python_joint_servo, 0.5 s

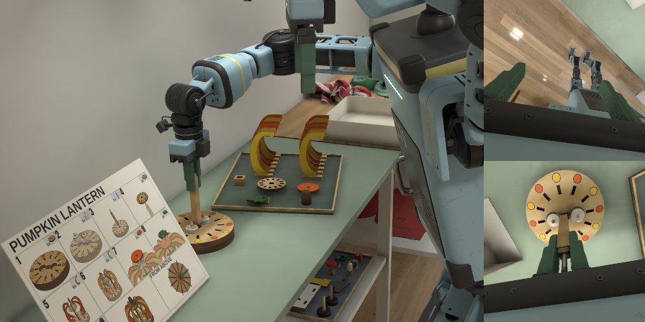R joints 105 35 -101 81 -87 80 -109, 549 -225 142, -2 0 -100, -44 -90 0, 15. L joints 6 135 45 104 -38 102 -138, 323 288 531, 0 0 -100, 0 -100 0, 110. Torso joints 487. Base. Camera 407 1362 812, 1 -93 -36, -100 0 -5
right.servo_j([1.839, 0.615, -1.761, 1.410, -1.518, 1.397, -1.903])
right.gripper.move(0.015)
left.servo_j([0.105, 2.360, 0.783, 1.811, -0.666, 1.775, -2.412])
left.gripper.move(0.110)
torso.move(0.487)
base.move(0.000, 0.000, 0.000)

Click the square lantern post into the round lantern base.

right.servo_j([1.828, 0.624, -1.767, 1.425, -1.538, 1.375, -1.884])
right.gripper.move(0.000)
